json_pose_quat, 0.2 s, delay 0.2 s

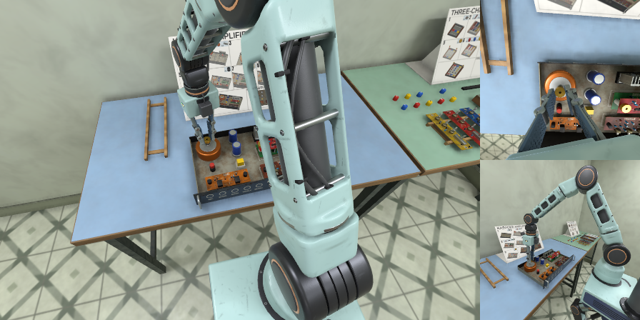R 497 127 98, 0 -1 -100, 32 -95 0, 24. Base. Camera -8 120 644, 57 -12 -81, -21 -98 0
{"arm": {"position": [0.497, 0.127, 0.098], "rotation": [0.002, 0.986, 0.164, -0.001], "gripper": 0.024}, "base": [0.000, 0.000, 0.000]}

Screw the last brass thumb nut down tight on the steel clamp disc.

{"arm": {"position": [0.498, 0.127, 0.090], "gripper": 0.001}}
